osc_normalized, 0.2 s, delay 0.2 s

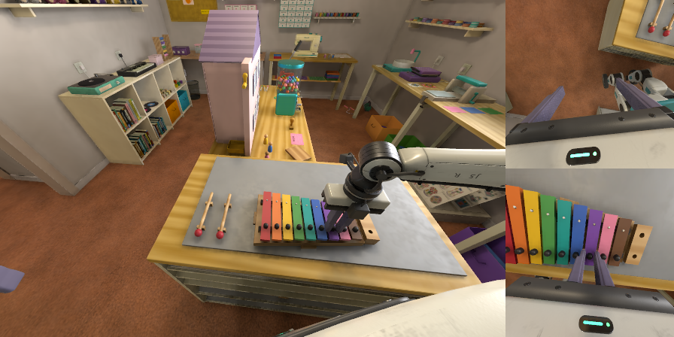R 323 -310 68, 0 0 -100, -35 -94 0, 21. L 293 372 259, 0 0 -100, 0 -100 0, 128. Base. Head -14 44. Camera 150 -20 540, 70 -17 -69, -24 -97 0

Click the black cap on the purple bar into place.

[-0.003, 0.001, 0.054, 0.000, 0.000, 0.000, 0.68, 0.000, 0.000, 0.000, 0.000, 0.000, 0.000, -1.00, 0.000, 0.000, 0.000, 0.000, 0.000]
